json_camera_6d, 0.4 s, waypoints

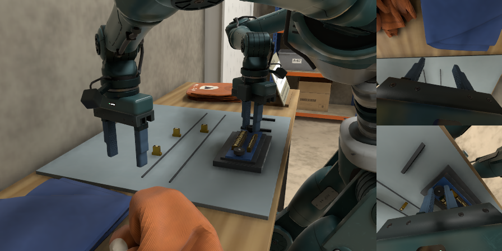R 168 -1 875, 1 94 34, 62 27 -74, 25. L -118 56 630, 1 94 34, -82 -19 55, 68. Base. Camera 355, -1 -94 -34
{"right": {"position": [0.168, -0.001, 0.875], "rotation": [0.787, -0.216, 0.578, 0.617, 0.267, -0.740], "gripper": 0.025}, "left": {"position": [-0.118, 0.056, 0.630], "rotation": [-0.577, 0.284, -0.766, -0.817, -0.189, 0.545], "gripper": 0.068}, "base": [0.000, 0.000, 0.000]}

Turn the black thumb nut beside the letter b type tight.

{"right": {"position": [0.169, -0.001, 0.875], "rotation": [0.948, -0.115, 0.297, 0.319, 0.320, -0.892], "gripper": 0.040}, "left": {"position": [-0.119, 0.055, 0.630], "rotation": [-0.577, 0.284, -0.766, -0.817, -0.189, 0.545], "gripper": 0.068}, "base": [0.000, 0.000, 0.000]}
